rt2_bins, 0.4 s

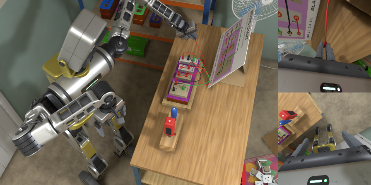R 330 -91 404, 0 0 -100, 0 -100 0, 110. L 160 716 96, 35 47 -81, -68 -47 -56, 9. Base. Camera 878 -436 1505, -42 39 -82, 75 66 -7

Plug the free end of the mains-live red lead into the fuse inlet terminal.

0 128 128 128 128 128 128 0 126 101 156 121 77 120 255 128 128 128
